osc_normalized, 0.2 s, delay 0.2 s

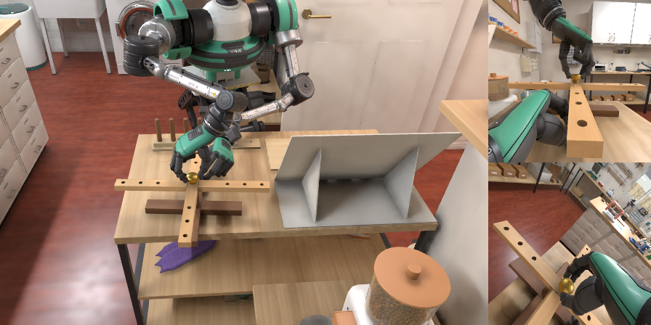R 593 -333 124, -1 0 -100, -19 -98 0, 24, tips 14 28 124, 24 66 125, 6 67 126, -10 43 56, -22 42 51. L 504 -280 37, 26 -73 -63, -89 6 -44, 4, tips 16 -37 124, 24 -57 126, 6 -57 125, -10 -40 66, -22 -39 60. Base. Camera 1340 -563 757, -71 36 -61, 43 90 3

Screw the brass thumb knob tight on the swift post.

[0.000, -0.006, 0.005, 0.000, -0.002, 0.124, 0.52, -0.017, -0.076, 0.019, 0.006, 0.045, 0.012, 0.000, 0.050, 0.017, 0.000, 0.000, 0.000, 0.000, 0.000, 0.000, 0.000, 0.000, 0.000, 0.000, 0.000, 0.000, 0.66, 0.000, 0.000, 0.000, 0.000, 0.000, 0.000, 0.000, 0.000, 0.000, 0.000, 0.000, 0.000, 0.000, 0.000, 0.000, 0.000, 0.000, 0.000]
